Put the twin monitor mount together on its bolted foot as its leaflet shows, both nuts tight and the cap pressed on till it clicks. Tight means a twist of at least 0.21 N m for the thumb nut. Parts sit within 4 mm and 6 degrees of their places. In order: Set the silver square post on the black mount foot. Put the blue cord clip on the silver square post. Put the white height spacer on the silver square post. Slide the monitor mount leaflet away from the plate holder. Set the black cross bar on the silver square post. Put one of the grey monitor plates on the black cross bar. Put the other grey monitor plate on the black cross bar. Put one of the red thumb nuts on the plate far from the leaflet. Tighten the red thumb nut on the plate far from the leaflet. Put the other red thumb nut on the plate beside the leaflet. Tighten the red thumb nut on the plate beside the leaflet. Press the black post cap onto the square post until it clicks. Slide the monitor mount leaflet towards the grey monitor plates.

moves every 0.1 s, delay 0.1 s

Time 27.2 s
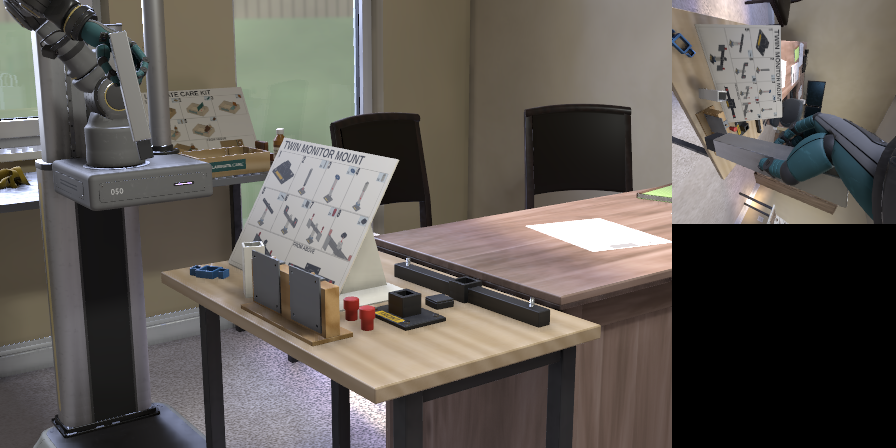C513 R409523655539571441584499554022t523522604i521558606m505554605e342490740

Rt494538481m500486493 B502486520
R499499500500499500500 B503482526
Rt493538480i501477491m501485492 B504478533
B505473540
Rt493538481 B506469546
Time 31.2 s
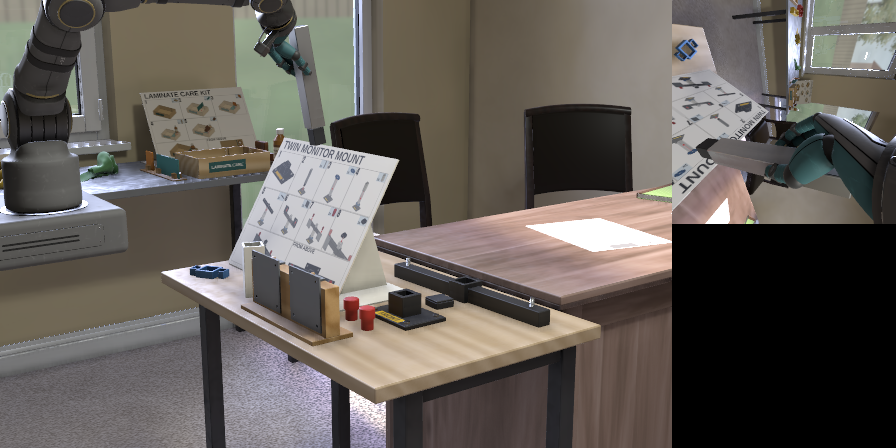C513 R485523679559571538446500584023t513521604i519557605m504557605e400490614

B508446499
B508440499
B509437500
B509437500
B509439499
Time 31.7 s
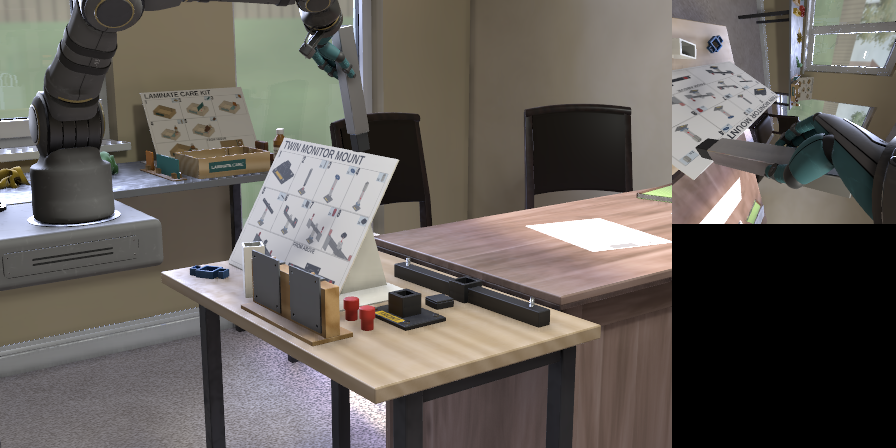C513 R506524655559571538446500584023t513521604i519557605m504557605e419490591

B508444499
B507452500
B506461500
B504472500
B502485500
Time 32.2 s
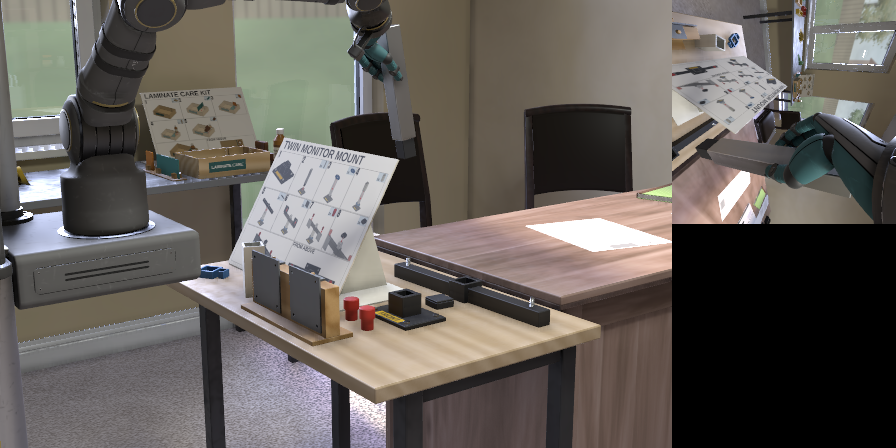C513 R523524634559571538446499584023t513521604i519557605m504557605e437490570

Rt502539481m500482491
hold
hold
hold
R499514500498499501500
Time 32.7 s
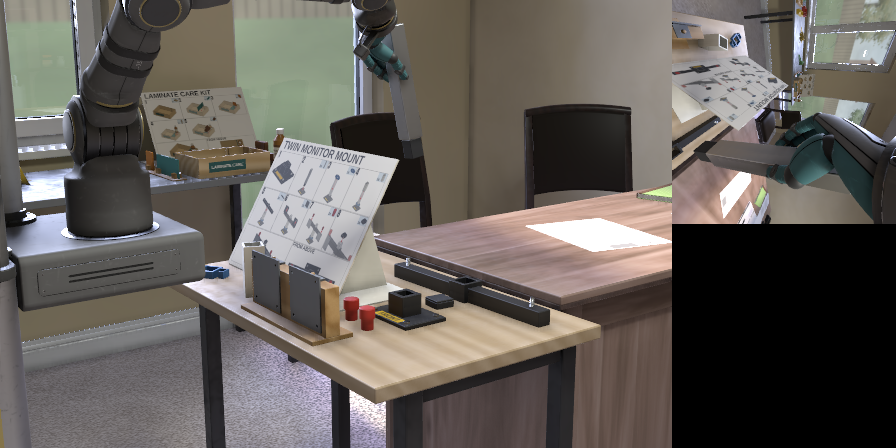C513 R524524633559571538446500584023t511521604i519556605m504557605e440490567

R497529502497498502500
R495545503496498502500
R494554503496499501500
R493560503496499500500e507510493
R493561503497500499500e508511493
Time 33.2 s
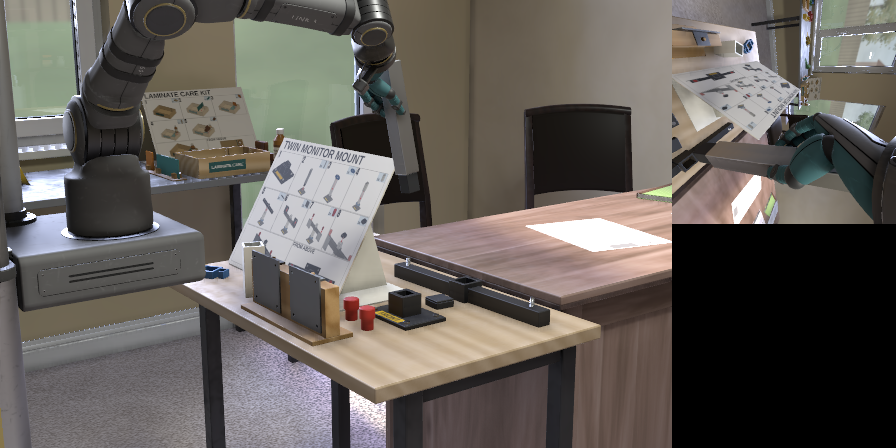C513 R523541634557574536444503583023t510521604i519556605m504558605e442493565

R492562503497500497500e509513491
R492560503498501496500e509516490
R492556503498501495500
R494550502498502494500t506539481m500480491
R495540502499502495500
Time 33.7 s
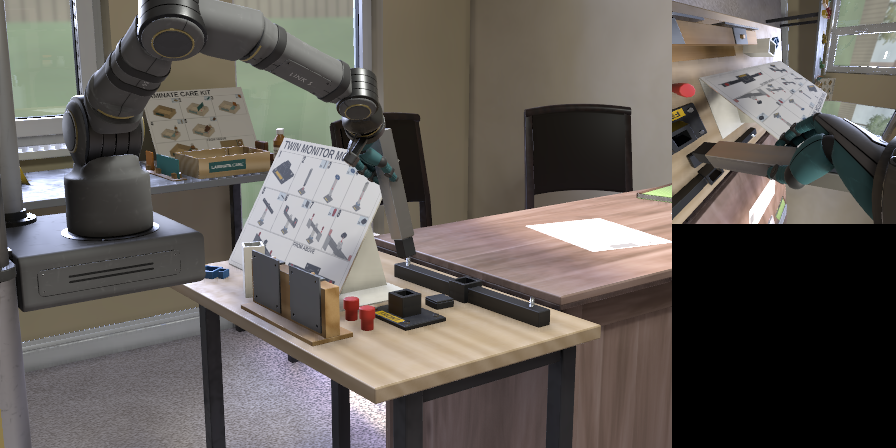C513 R520569635561572533445508583023t510521604i519556605m504558605e446500561

R497529501499502496500
R498516500500501497500
hold
R500501500
hold
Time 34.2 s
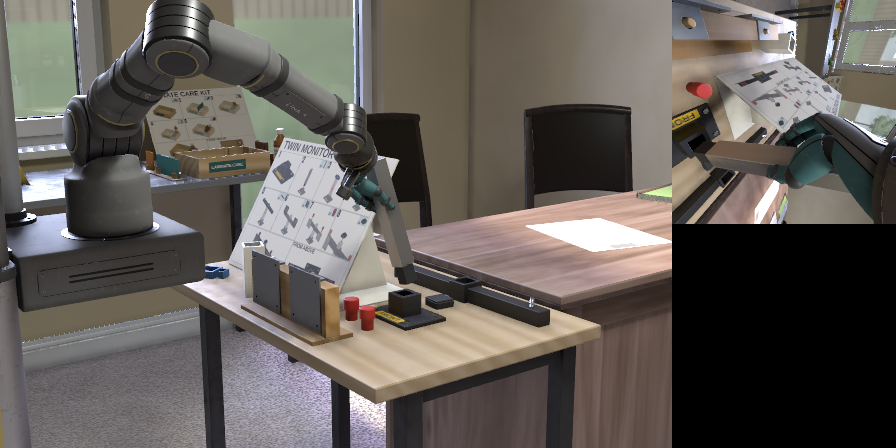C513 R519579636566569531448512584023t510521604i519556605m504558605e449506558

hold
R501502500501502501500
R501505500503503502500
R501506500t507539480m500480490
R501504500502501501500
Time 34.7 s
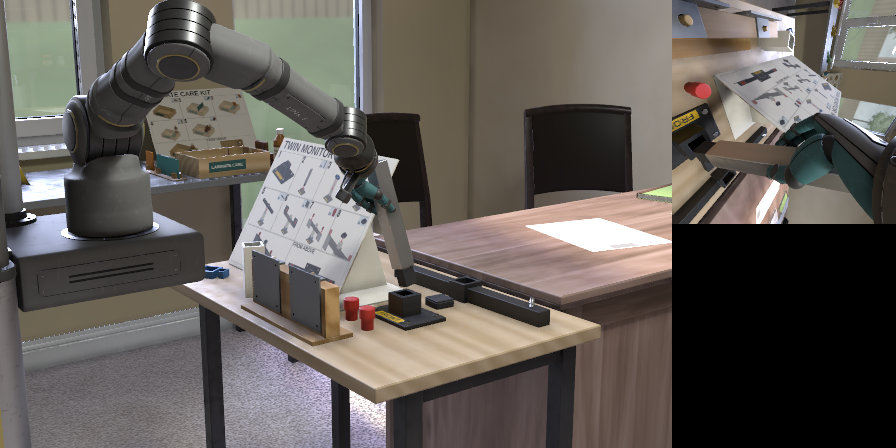C513 R519581636565569531450509586023t511521604i519556605m504558605e449507557

R500504500
R500505500
R500506500
R500505500
R497503501
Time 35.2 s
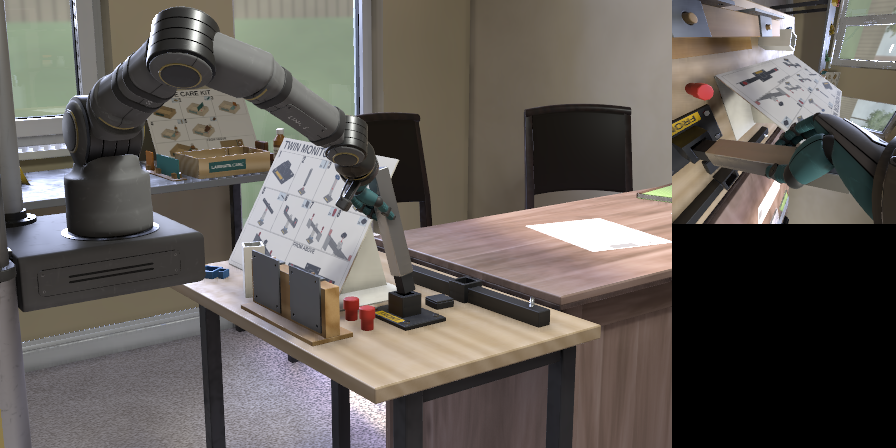C513 R519583636565569531450508586023t512521604i519556605m506557605e450509556

R495501501
R495500501500500501500
R498499501501500503500
R504499500502500507500
R511498498502500510500
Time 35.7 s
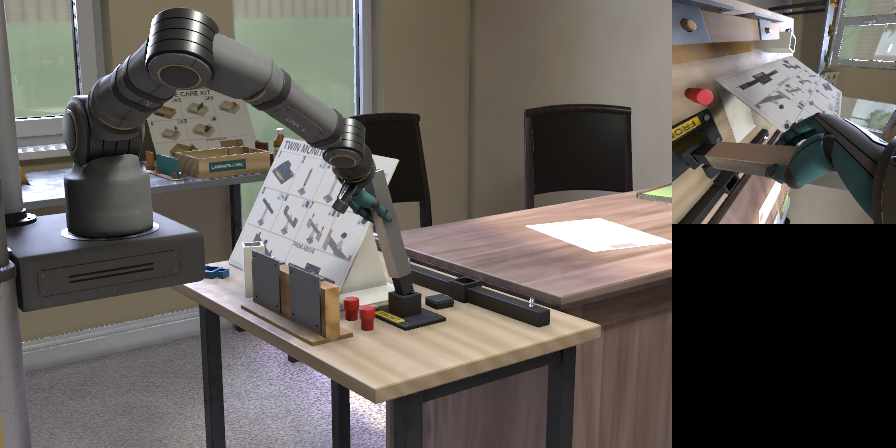C513 R518584636563571532450506586023t512521604i519556605m506557605e450509556

R516500497503500513500
R518501496503500513500
R517503497503500511500
R514504497502500509500t508539480
R509506498e510505508
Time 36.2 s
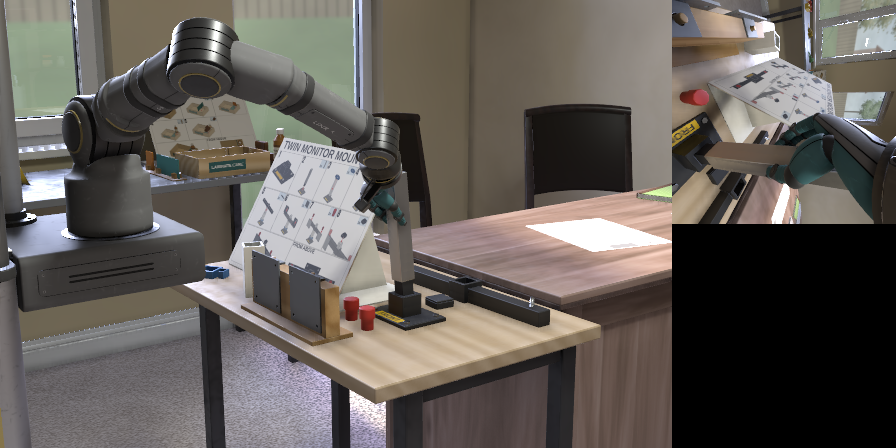C513 R524585635550579535450494586023t511521604i519556605m507558605e456513560

R505506499e506503505
hold
hold
hold
R500504501500499501500
R501509501
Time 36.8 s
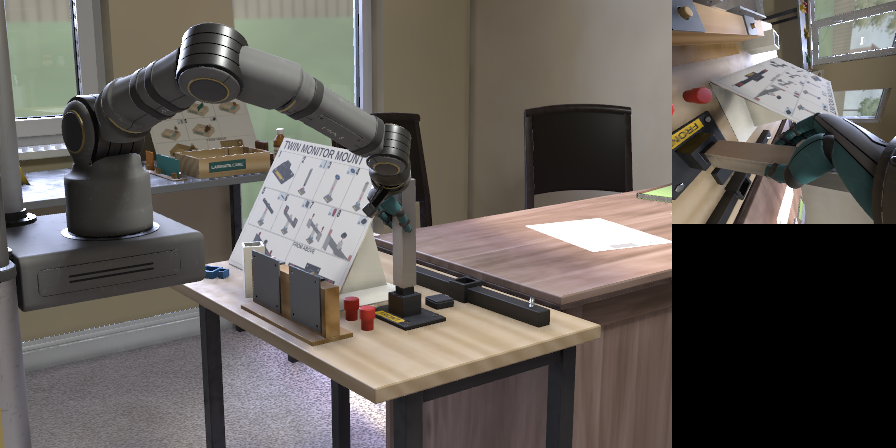C513 R526587634547581535450492586023t513521604i519556605m506557605e459514562

R501511501
R500510501501499500500
R499506501
hold
hold
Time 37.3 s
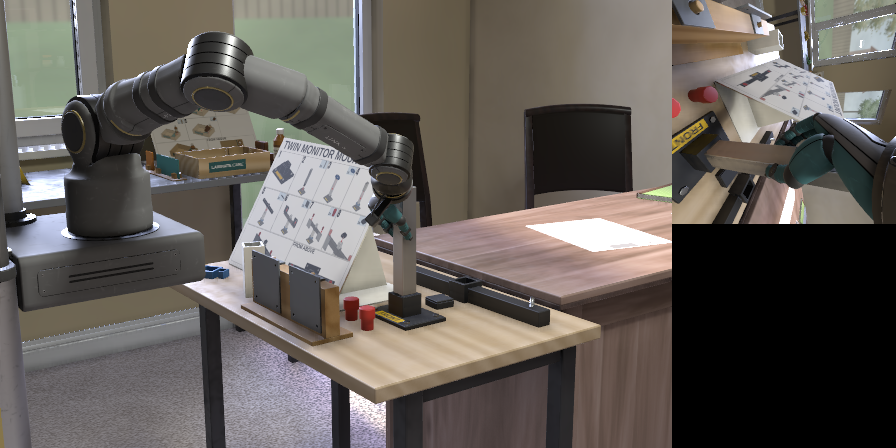C513 R526591634546581536449491585023t512521604i519556605m506557605e460517562

hold
R500501500t504522493i499490497m499489496
R499500500t501500500i500499500m500499500
R499499500t500499500i500501500m500501500
R498498499t500499500i500502500m500502500
R496491497t500499500i500502500m500502500
R493483494t500499500i500503500m500503500
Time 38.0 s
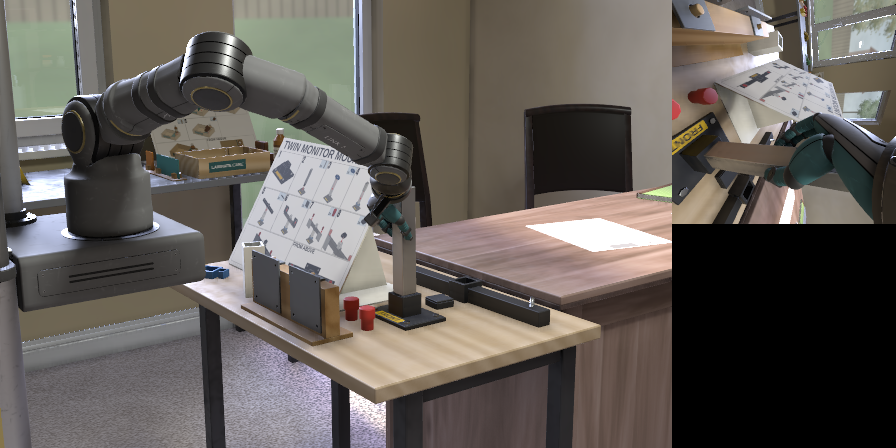C513 R526590634546581537448491585029t512518605i520558605m506559605e460517561

R491478492t501492499i500508500m500508500
R490477493499500500500t501491500i500510500m499509500
R491480494t501494500i500507500m499506500
R493484495
hold
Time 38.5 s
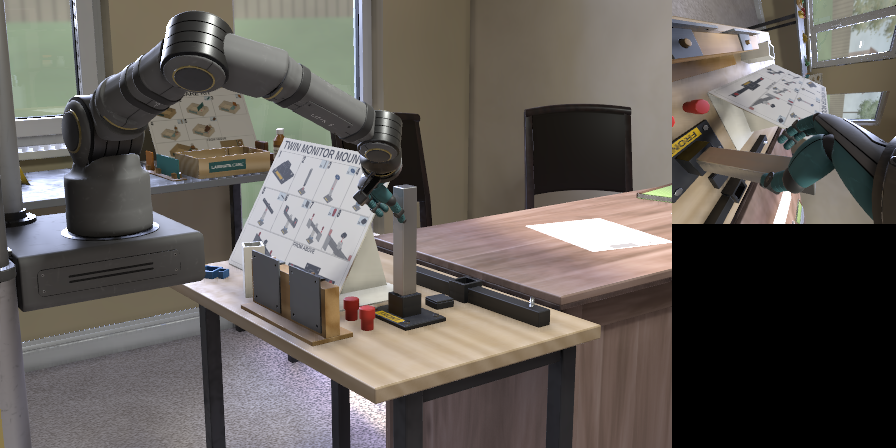C513 R522581631546581536449492585045t513510604i520568605m506568605e455511559

hold
hold
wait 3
R500499500
R498494500500502501500t500496500i500504500m500504500
R492481499498506502500t500495500i500506500m500505500
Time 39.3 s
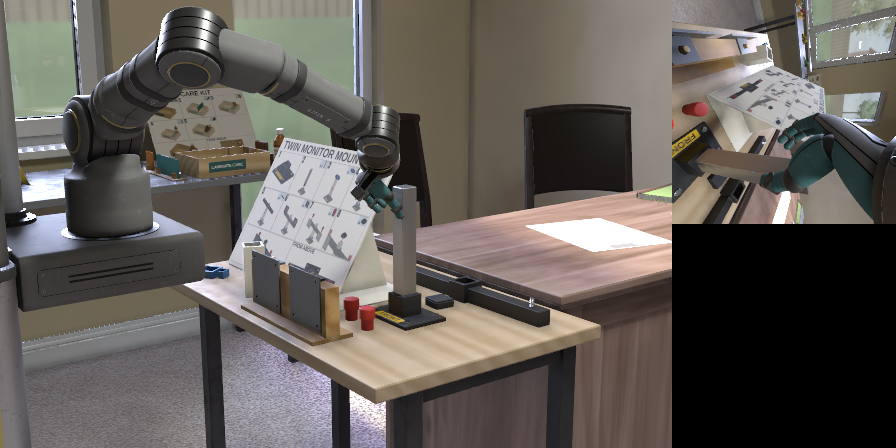C513 R521580630546581536449492585045t513510605i520568605m506568605e453509559

R483469501496511503500m500505500e474463508
R473461510495512504500e465453515
R464464520495512505500e462453521
R457472530495510505500e463459525
R453481536495508505500e466465527
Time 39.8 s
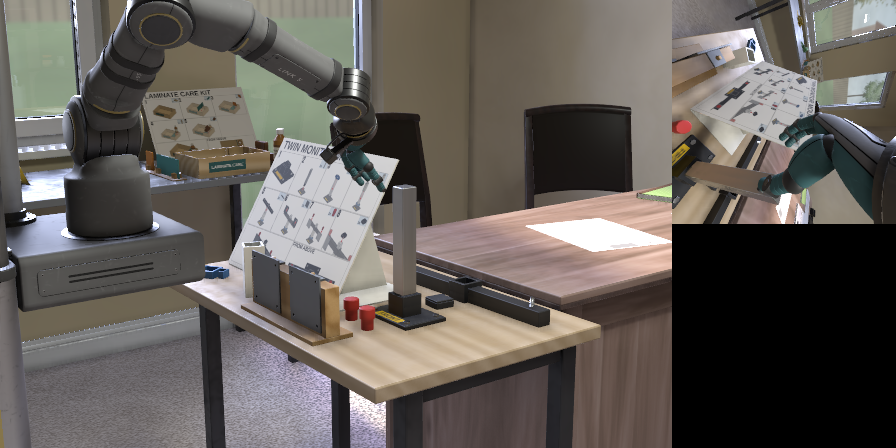C513 R512566633547585524462495592056t513505605i520574605m506573605e441494563

R452487541496506505500e470471528
R453489543497505506500
R455489544497504507500
R457490545497504508500
R458492547498503508500
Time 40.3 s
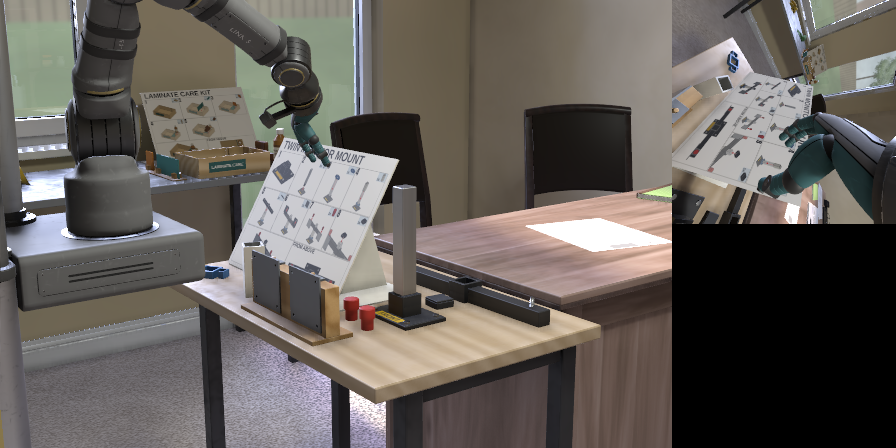C513 R490559651541590513473498596056t513505605i520574605m506574605e427480576

R459494549498503509500
R460496550499503510500
R462498551499504511500
R464501552499504512500
R465506552499504513500
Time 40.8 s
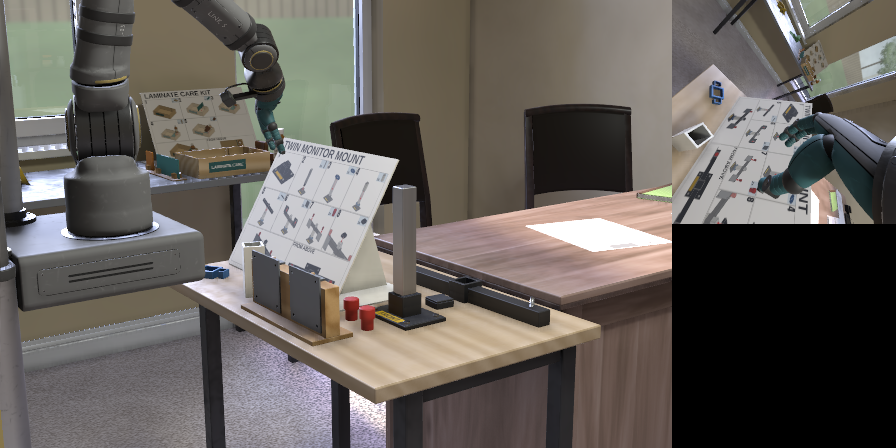C513 R471557673528596507479499598056t513505605i520574605m506574605e421475592

R468511552499506514500
R471517552499507516500
R474525550500509518500
R477534546500511520500
R481543538501514521500
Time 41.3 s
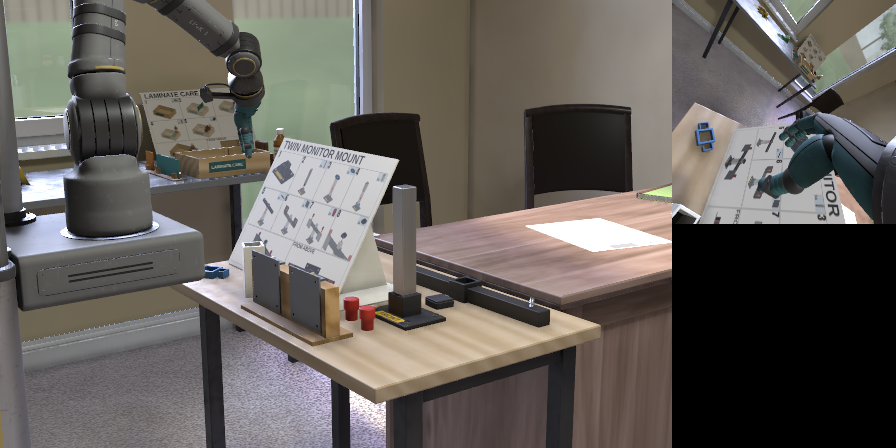C513 R455563697505600502490498599056t513505605i520574605m506574605e409479623

R485551528501515521500
R490557514502515519500
R493560500502514517500
R494562490503515516500e513529530
R495560486504516516500e513531528
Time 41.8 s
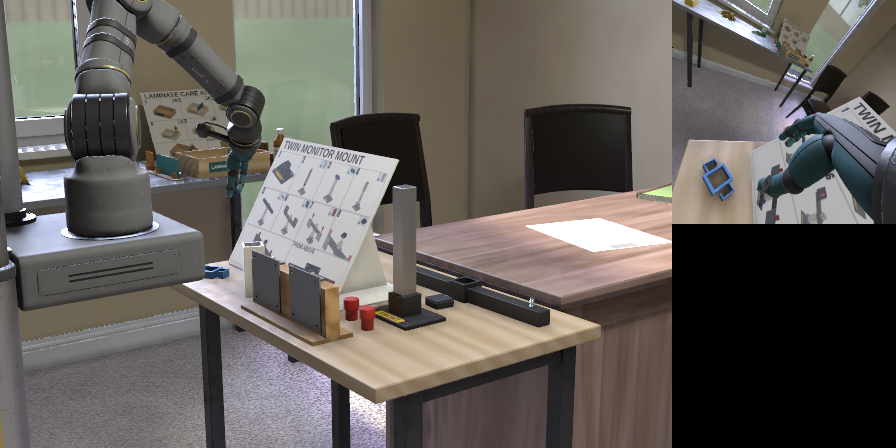C513 R446587709475597505513498599056t513505605i520574605m506574605e411492644

R494554486504518517500e513531525
R494543489504518516500
R495529493504515513500
R497517497503511509500
R499507499502506505500
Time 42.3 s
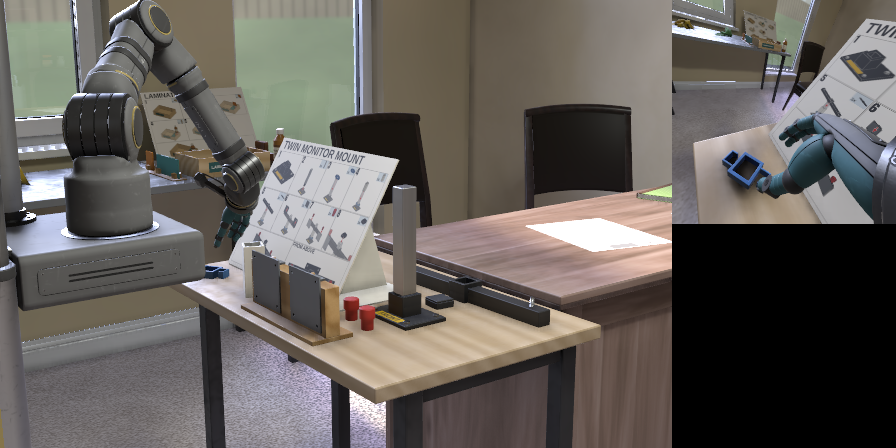C513 R442610705455587519539499592056t513505605i520574605m506574605e417505654

R500502499
hold
hold
hold
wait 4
R495510501500499500500
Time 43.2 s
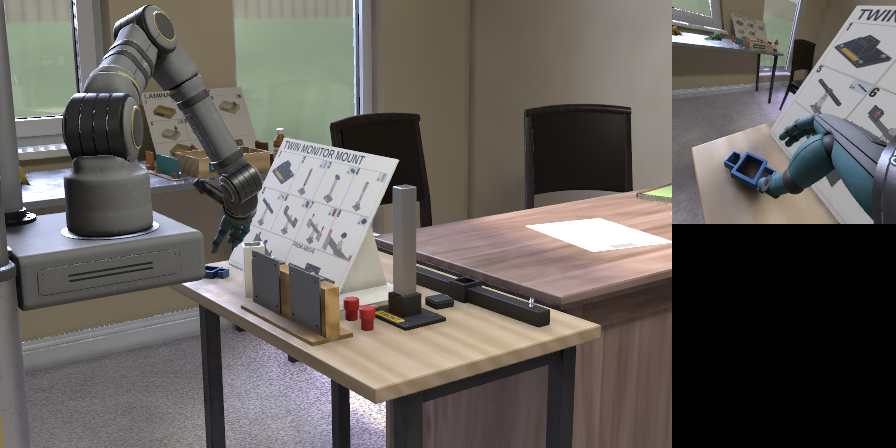C513 R442612705452585523543500590056t513505605i520574605m506574605e418506655

R490521504
R486529506499498501500
R486529506
R488524505500499500500
R491518504
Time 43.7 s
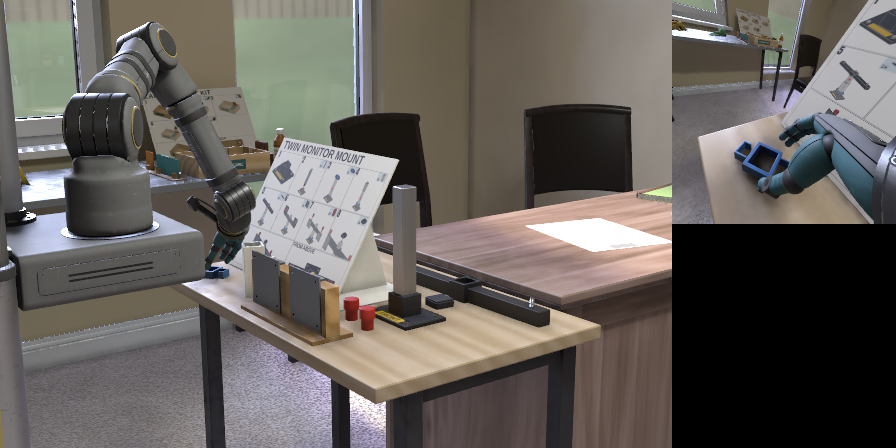C513 R437622707451584521541501591056t513505605i520574605m506574605e418513659

R494510502
R498505500500500500500
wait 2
Rt500503500i500497500m499497500
Rt500506500i500495500m499495500
hold
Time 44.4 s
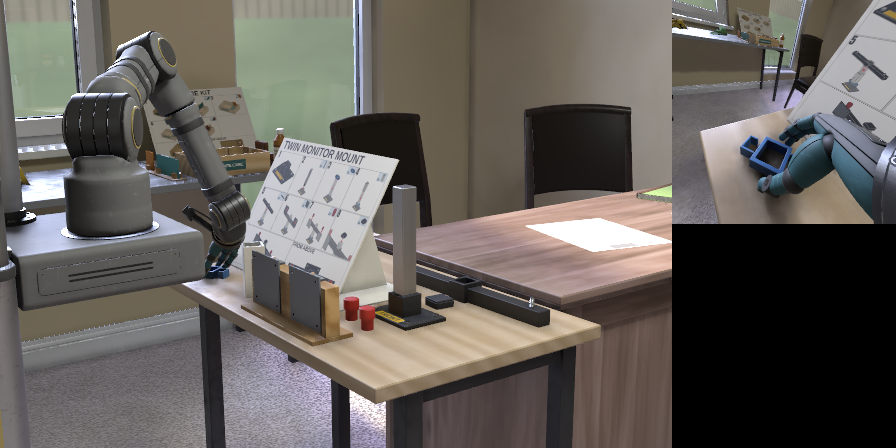C513 R435626708451585522541500591054t513506605i520573605m506573605e417517660

Rt500505500i500495500
Rt500504500i500495500m500495500
Rt500504500i500495500
Rt500504500i500495500m500495500
Rt500504500i500498500m499495500
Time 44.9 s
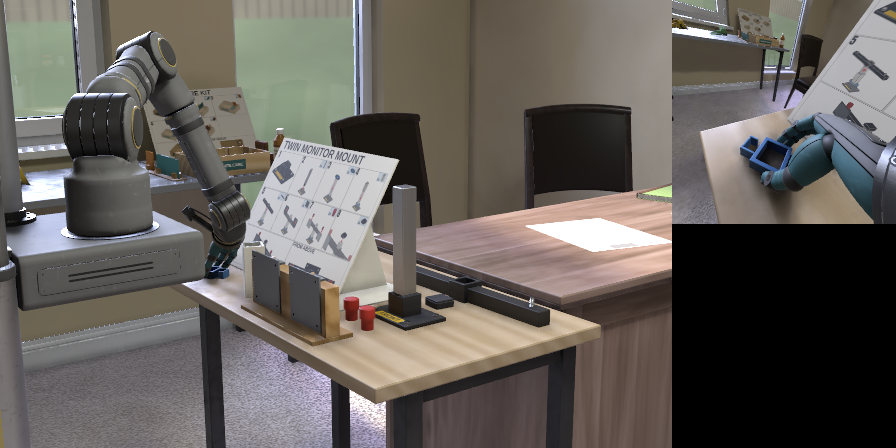C513 R435626708451585522541500591042t513513605i520566605m506569605e417517660

R500500499t500499500i500501500
Ri500501500m499495501
hold
Rm500495500
Rm500494500
hold
